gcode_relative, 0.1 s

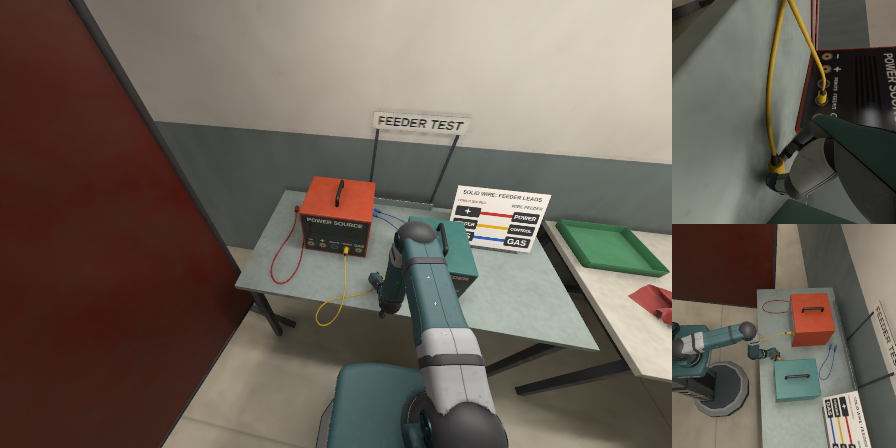R 573 78 817, 60 -42 -68, 57 82 0, 9, tips 16 28 124, 15 61 126, 7 44 68. Base. Camera 18 189 1749, 67 13 -73, 19 -98 0

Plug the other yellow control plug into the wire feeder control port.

G91 G1 X-1.7 Y-0.9 Z7.5 A0.0 B0.0 C0.0 S0.0
M100 (thumb) 1.0 10.6 -5.0
M100 (index) 2.0 -9.7 -6.0
M100 (middle) 0.1 0.1 -1.8
